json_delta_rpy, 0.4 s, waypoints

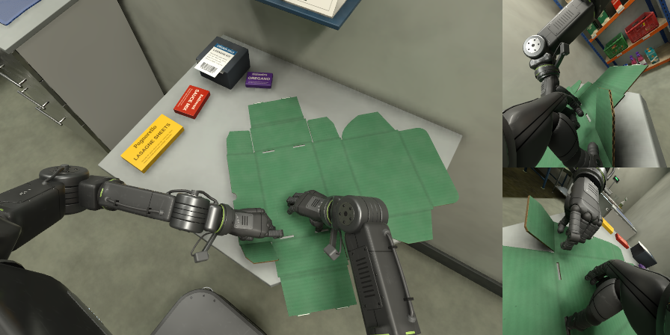R 495 -74 15, 1 -1 -100, 0 100 -1, 64, tips 13 5 106, 17 82 106, 3 81 105, -10 83 102, -23 83 88. L 400 -22 23, 15 -21 -97, -58 77 -26, 30, tips 13 -10 91, 13 -68 91, 5 -37 63, -8 -34 56, -18 -33 50. Base. Camera 267 -164 751, 32 34 -89, 61 -79 -8

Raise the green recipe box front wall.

{"right": {"position": {"x": -0.7, "y": -3.9, "z": -4.6}, "rotation": {"roll": 0.6, "pitch": 0.3, "yaw": 0.3}, "grip": 0.91, "thumb": {"thumb_x": 0.0, "thumb_y": -7.7, "thumb_z": -1.0}, "index": {"index_x": 0.0, "index_y": -0.1, "index_z": -0.1}, "middle": {"middle_x": 0.2, "middle_y": 0.7, "middle_z": 0.8}, "ring": {"ring_x": 0.0, "ring_y": 0.2, "ring_z": 0.0}, "little": {"little_x": 0.1, "little_y": -0.4, "little_z": 0.2}}, "left": {"position": {"x": -12.1, "y": -16.1, "z": -16.9}, "rotation": {"roll": 0.0, "pitch": 0.0, "yaw": 4.2}, "thumb": {"thumb_x": -0.5, "thumb_y": 0.1, "thumb_z": 0.0}, "index": {"index_x": -0.2, "index_y": -0.1, "index_z": -0.8}, "middle": {"middle_x": 0.0, "middle_y": 0.0, "middle_z": 0.3}, "ring": {"ring_x": -0.3, "ring_y": -0.1, "ring_z": 0.4}, "little": {"little_x": 0.1, "little_y": -0.1, "little_z": 0.4}}, "base": {"forward": 0.2, "left": 0.1, "turn_left": 0.0}}
